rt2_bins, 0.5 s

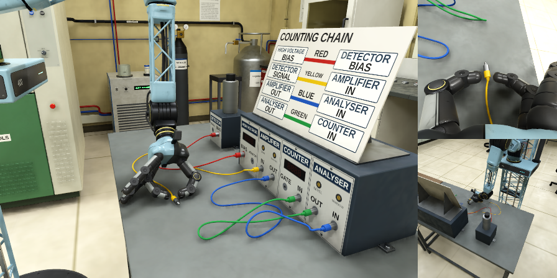R 532 -225 11, -2 -78 -63, -98 -10 15, 22, tips 0 -23 158, 30 125 157, 0 22 161, -30 124 157. Camera 442 -917 418, 24 91 -33, 97 -26 0

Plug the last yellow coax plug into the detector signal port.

0 128 128 128 128 128 128 243 128 133 128 128 128 128 128 121 128 128 128 128
